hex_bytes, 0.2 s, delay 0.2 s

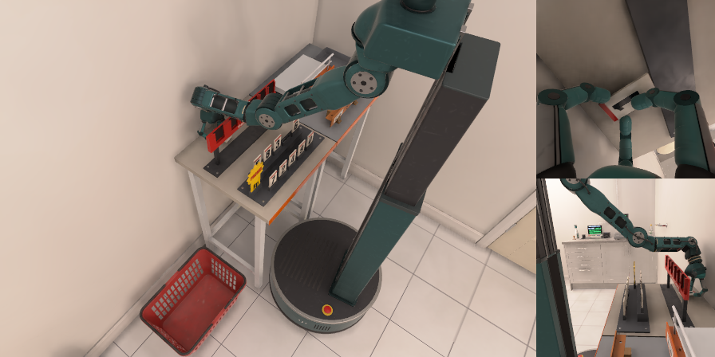R -159 1070 981, 15 99 -9, -1 -8 -100, 36, tips 0 -32 137, 15 9 132, -25 15 137. Base. Camera 1086, 3 81 59, 100 -3 0

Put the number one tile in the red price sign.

8007FD7668247AA897DB1800800800800800800800800800800800800
